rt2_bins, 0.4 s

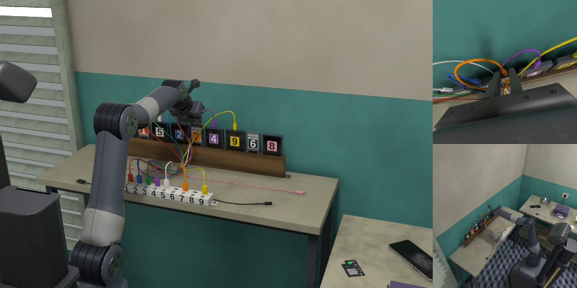R 709 -20 1023, 71 -2 -70, -4 -100 -1, 21. Base. Camera -868 -686 1639, 87 32 -38, 34 -94 -2

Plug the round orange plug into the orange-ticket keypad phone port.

0 124 128 136 127 128 129 207 128 128 128
